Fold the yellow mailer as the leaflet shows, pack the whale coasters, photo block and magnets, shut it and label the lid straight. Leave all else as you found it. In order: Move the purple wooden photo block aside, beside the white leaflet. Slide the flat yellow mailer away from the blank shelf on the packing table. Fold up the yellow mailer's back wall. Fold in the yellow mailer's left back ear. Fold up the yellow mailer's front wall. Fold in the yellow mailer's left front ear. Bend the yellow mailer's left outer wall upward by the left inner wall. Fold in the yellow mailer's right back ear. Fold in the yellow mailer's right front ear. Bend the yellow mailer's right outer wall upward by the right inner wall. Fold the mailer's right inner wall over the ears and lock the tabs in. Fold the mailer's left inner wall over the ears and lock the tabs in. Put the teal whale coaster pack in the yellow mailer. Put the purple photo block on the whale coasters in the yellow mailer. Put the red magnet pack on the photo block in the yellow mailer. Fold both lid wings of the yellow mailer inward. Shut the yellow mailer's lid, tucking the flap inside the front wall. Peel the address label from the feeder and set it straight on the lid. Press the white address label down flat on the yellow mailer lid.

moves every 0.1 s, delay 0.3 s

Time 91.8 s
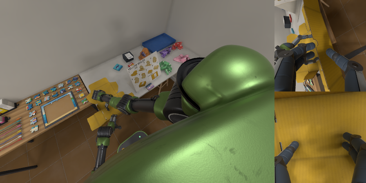C560 R435728340513596477419497442100t500441646i512558647m488558646e481636307 L447714306507558581495582443024t500522646i512480647m488480647e446654187

Rt500499499 L481499486501521500500
L481499486501521500500
Rm500507501 L482499486501521500500
L482501487500521500500
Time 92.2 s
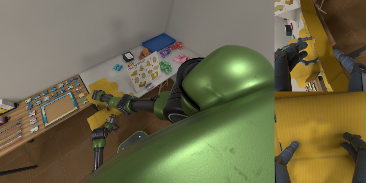C560 R435728340513596477419497442100t500441646i512558647m488558646e481636307 L443714303521557580485582445066t500542646i512459647m488459647e450653185

L483502488498522501500
L483503490497522502500
Rt500498501 L484504490496521503500
L483505491496521504500
